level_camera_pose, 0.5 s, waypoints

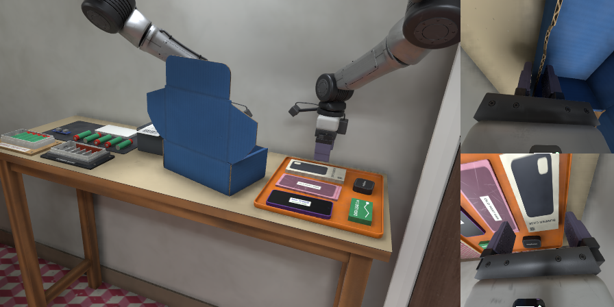R 277 331 884, 0 100 0, 37 0 93, 89. L -30 347 967, 0 100 -1, -62 -1 -78, 22. Base. Camera 1228, 2 37 93, 100 -5 0
R569583471500600500537500593089 L493587492500600499438499422022 B500500500

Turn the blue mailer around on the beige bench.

L493587492500600500438500421000
